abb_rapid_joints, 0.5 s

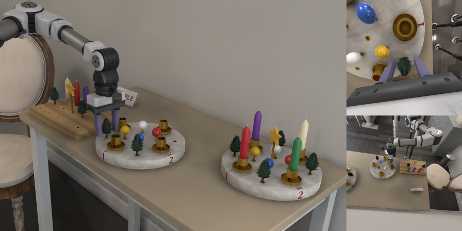R joints -27 101 98 125 85 77 4, 568 -223 58, 0 -1 -100, -99 17 0, 50. Torso joints 611. Base. Camera -251 -1058 575, 76 54 -37, 59 -80 5
MoveAbsJ [-27.5,101.4,97.7,124.9,85.0,76.7,3.7], vmax, fine, tool0;
g_MoveTo 50.1;
Set_torso [610.9];
Set_base [0.0,0.0,0.0];

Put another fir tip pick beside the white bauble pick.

MoveAbsJ [-29.5,105.6,90.0,124.6,77.3,80.7,4.6], vmax, fine, tool0;
